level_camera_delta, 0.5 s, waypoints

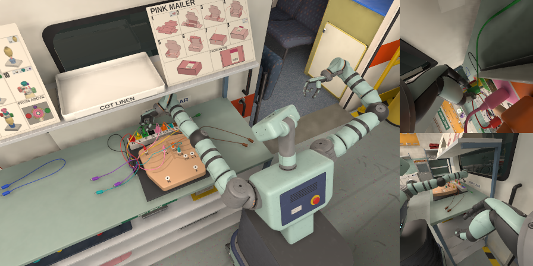R 539 897 999, -28 64 -71, -93 0 37, 16, tips 13 19 104, 13 59 105, 5 37 62. L -305 1010 882, -24 45 -86, 96 -5 -29, 3, tips 13 -27 104, 14 -47 105, 6 -37 53. Base. Camera 1096, -1 76 65, 100 2 0

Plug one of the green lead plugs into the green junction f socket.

R500500500500500500501t500500500i500501500m500500500 L500502499499500500497t501487496i501513495m500500500 B500500500
